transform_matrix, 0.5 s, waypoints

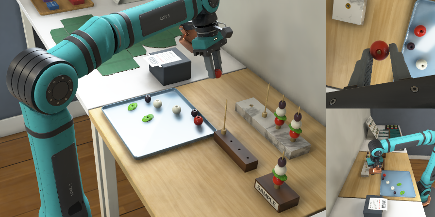R 581 143 141, 12 -26 -96, -91 -42 0, 27. Camera -93 -864 834, 37 74 -57, 90 -44 0
matrix: 0.402 -0.908 0.117 0.581 -0.870 -0.419 -0.259 0.143 0.284 0.002 -0.959 0.141; gripper: 0.027

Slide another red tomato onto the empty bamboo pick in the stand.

matrix: 0.004 -1.000 -0.001 0.680 -0.957 -0.003 -0.291 0.017 0.291 0.002 -0.957 0.170; gripper: 0.025
